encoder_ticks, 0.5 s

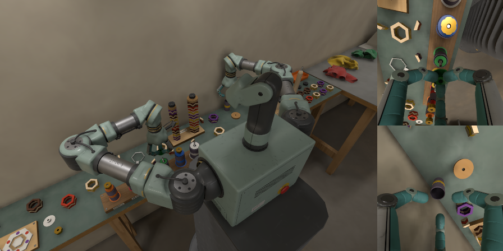R joints 86 46 -91 64 -123 101 48, 600 -398 113, 2 0 -100, -49 87 -1, 47, tips 0 -31 132, 27 15 132, -27 16 133. L joints 95 42 -94 126 -121 106 -90, 394 162 169, 0 0 -100, -77 -63 0, 12, tips 0 15 132, 11 -6 132, -13 -7 132. Torso joints 368. Base. Camera -229 330 924, 64 -33 -69, -52 -85 -7
3028,2567,1017,2777,648,3202,2593,47,0,-31,132,27,15,132,-27,16,133,3131,2521,984,3483,676,3254,1026,12,0,15,132,11,-6,132,-13,-7,132,368,0,0,2048

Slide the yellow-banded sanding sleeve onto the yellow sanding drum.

2979,2558,1028,2755,651,3154,2604,47,0,-31,132,27,15,132,-27,16,133,3098,2518,966,3482,644,3231,1041,0,0,9,129,2,-3,127,-5,-3,126,368,0,0,2048
